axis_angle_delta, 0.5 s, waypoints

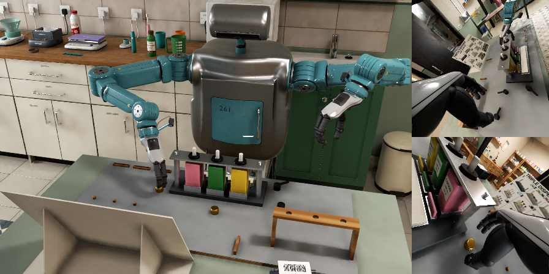R 508 -190 62, -1 0 -100, 87 49 -1, 62, tips 15 8 124, 24 85 126, 7 85 126. L 465 329 254, 0 0 -100, -70 71 0, 43, tips 15 -18 124, 24 -76 125, 6 -76 125. Base. Camera 1622 247 834, -86 -21 -46, -24 97 0

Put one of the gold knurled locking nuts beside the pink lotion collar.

right position: 0.0 -0.1 -0.4; gripper: 4.6; thumb: 0.0 0.9 0.0; index: -0.1 -0.5 0.0; middle: 0.0 -0.5 -0.1
left position: 0.0 0.0 0.0; gripper: 4.3; thumb: 0.0 0.0 0.0; index: 0.0 0.0 0.0; middle: 0.0 0.0 0.0
